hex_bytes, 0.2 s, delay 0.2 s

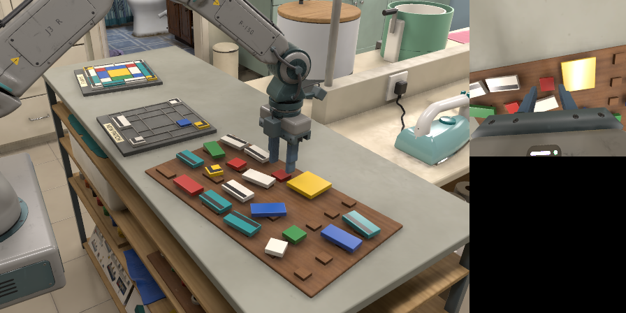R 102 512 848, -1 100 -1, 59 0 -81, 43. Base. Camera 561, 0 51 86, 100 0 0

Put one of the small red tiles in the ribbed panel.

80880A8857FF7F67D99B0800800800
